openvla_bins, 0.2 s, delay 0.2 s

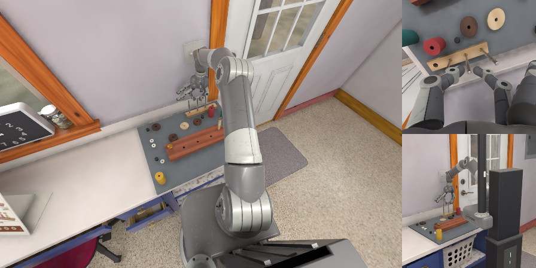R -24 -240 1048, -11 57 81, -99 1 -14, 18, tips 0 -22 176, 30 125 157, 0 20 178, -30 125 157. Base. Head -15 56. Camera 1662, 0 -57 -82

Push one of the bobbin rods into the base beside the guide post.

128 128 128 128 128 128 15 128 132 128 128 128 128 128 124 128 128 128 128 128 128 128 128 128
